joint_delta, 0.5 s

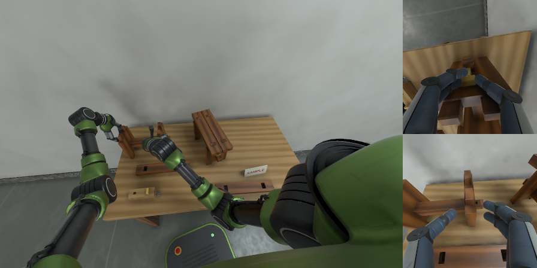R joints -32 12 110 2 -61 115, 628 34 964, 76 -18 -62, -22 -98 2, 48, tips 0 -33 146, 12 32 147, -12 32 147. L joints 8 43 64 27 -76 147, 758 251 917, -3 -9 -100, 88 -48 2, 16, tips 0 17 145, 12 -12 145, -12 -20 147. Torso joints 577. Base. Camera 106 -25 1578, 59 -22 -78, -35 -94 0

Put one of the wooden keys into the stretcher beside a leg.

R500500500500500500499t500500500i500500500m500500500 L509498475535518490485t500493498i500501499m500512496 B500500500
